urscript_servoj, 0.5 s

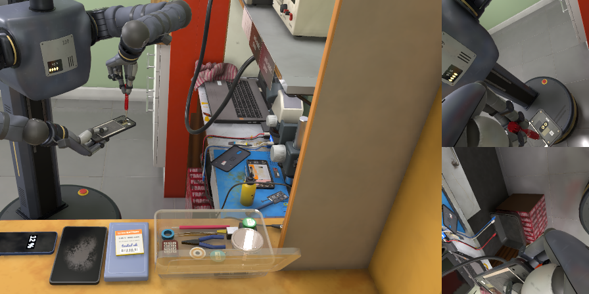R joints 99 62 -130 131 -34 6 -89, 391 -48 911, 8 99 15, 18 13 -97, 1, tips 15 37 124, 22 54 125, 4 52 126, -12 49 120, -27 49 109. L joints 110 11 -91 83 136 -112 -121, 415 21 1050, 8 -5 -100, 94 -33 10, 0, tips 15 -40 124, 25 -55 127, 6 -49 124, -10 -43 57, -22 -41 51. Torso joints 611. Camera 1371 -853 1711, -47 69 -55, 78 61 10
servoj([1.7265, 1.0744, -2.2635, 2.2880, -0.5941, 0.0997, -1.5499]) # right
rq_move(251) # right
set_thumb([0.015, 0.037, 0.124]) # right
set_index([0.022, 0.054, 0.125]) # right
set_middle([0.004, 0.052, 0.126]) # right
set_ring([-0.012, 0.049, 0.120]) # right
set_little([-0.027, 0.049, 0.109]) # right
servoj([1.9159, 0.1987, -1.5949, 1.4474, 2.3787, -1.9536, -2.1156]) # left
rq_move(255) # left
set_thumb([0.015, -0.040, 0.124]) # left
set_index([0.025, -0.055, 0.127]) # left
set_middle([0.006, -0.049, 0.124]) # left
set_ring([-0.010, -0.043, 0.057]) # left
set_little([-0.022, -0.041, 0.051]) # left
set_torso([0.611])

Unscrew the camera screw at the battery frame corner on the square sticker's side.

servoj([1.7278, 1.0747, -2.2634, 2.2890, -0.5933, 0.0996, -1.5490]) # right
rq_move(255) # right
set_thumb([0.015, 0.065, 0.111]) # right
set_index([0.019, 0.032, 0.115]) # right
set_middle([0.004, 0.048, 0.123]) # right
set_ring([-0.011, 0.045, 0.118]) # right
servoj([1.9297, 0.1804, -1.6133, 1.4535, 2.3592, -1.9742, -2.2031]) # left
set_thumb([0.015, -0.048, 0.122]) # left
set_index([0.022, -0.045, 0.124]) # left
set_little([-0.021, -0.041, 0.052]) # left
